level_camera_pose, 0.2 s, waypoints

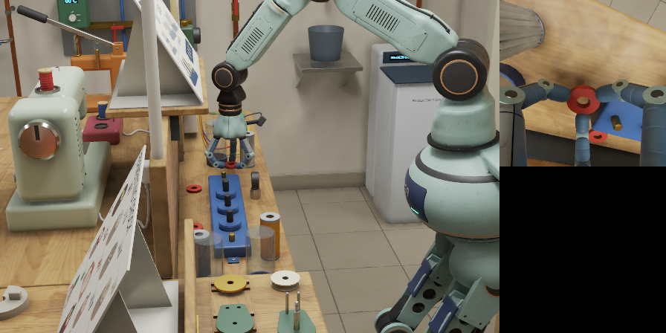R -63 741 1853, -2 100 0, -10 0 -99, 34, tips 0 -25 132, 22 13 132, -21 12 132. Base. Camera 747, -1 37 93, 100 2 0
R484685713498600500490500401034t500500500i500500500m500500500 B500500500

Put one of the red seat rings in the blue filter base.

R487677705499600501492501400020t500502499i497498499m504498499
